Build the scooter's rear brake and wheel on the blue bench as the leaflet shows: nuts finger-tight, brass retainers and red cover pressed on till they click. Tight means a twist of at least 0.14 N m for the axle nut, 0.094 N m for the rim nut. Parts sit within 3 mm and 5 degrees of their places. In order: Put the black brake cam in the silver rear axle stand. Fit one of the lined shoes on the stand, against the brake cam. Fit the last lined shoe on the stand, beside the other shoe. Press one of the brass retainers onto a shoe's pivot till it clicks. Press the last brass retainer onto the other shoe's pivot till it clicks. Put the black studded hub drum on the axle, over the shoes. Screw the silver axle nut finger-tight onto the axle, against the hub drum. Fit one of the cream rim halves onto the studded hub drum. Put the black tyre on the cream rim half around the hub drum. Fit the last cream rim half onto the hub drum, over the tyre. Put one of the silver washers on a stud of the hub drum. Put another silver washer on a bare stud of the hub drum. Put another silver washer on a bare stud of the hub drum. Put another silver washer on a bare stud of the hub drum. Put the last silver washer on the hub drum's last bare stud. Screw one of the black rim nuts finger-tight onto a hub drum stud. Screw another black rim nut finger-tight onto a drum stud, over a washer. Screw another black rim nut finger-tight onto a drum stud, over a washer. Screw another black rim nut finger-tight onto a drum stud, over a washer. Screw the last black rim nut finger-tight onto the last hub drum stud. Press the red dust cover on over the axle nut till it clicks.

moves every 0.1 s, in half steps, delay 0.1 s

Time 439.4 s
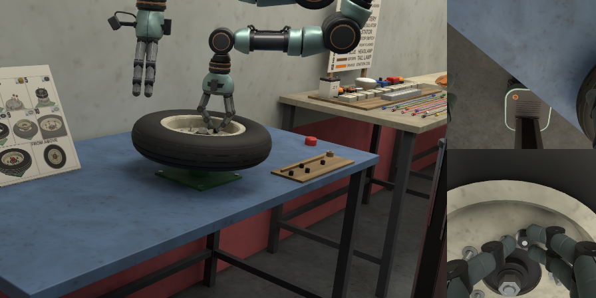C516 R504594656501600500596499473010t500486646i512513647m488513647e582522650 L466550553500600500500500600126t500575645i512426647m488426647e544491537

R504502500t500508497i500494498m500494498
Rt500510496i500493497m500492497
Rt500509496m500492497
Rt500510496i500493498m500491497
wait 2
R502498500500548500500
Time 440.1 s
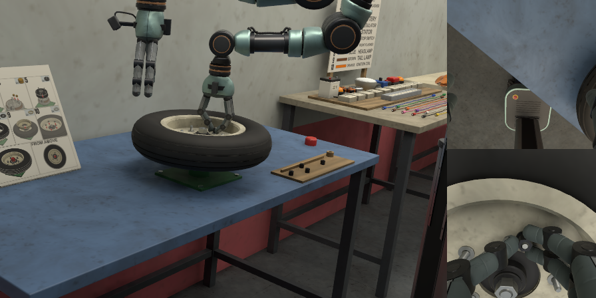C516 R504595656500600500596500474004t500489645i512509646m488511646e582522650 L466550553500600500500500600126t500575645i512426647m488426647e544491537

R504498500500594500500t500507497i500497498m500494497
R504498500500616500500t500506498i500498499m500494498
R504498500500618500500t500507497i500497498
R504496500500616500500t500507497i500496499
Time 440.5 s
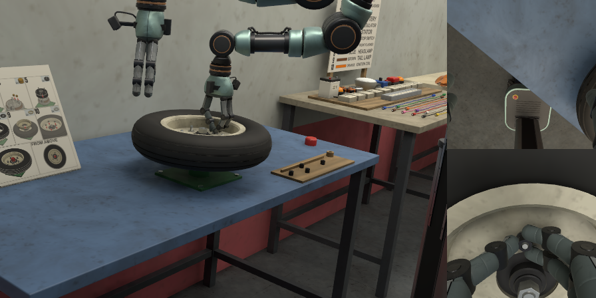C516 R504595656500600500562500422002t500490645i512509645m488510646e583522650 L466550553500600500500500600126t500575645i512426647m488426647e544491537

R506496499500618500500t500507497
R504498498500618500500m500494498
R504498498500616500500
R504496498502618500500t500506498i500497499m500495498
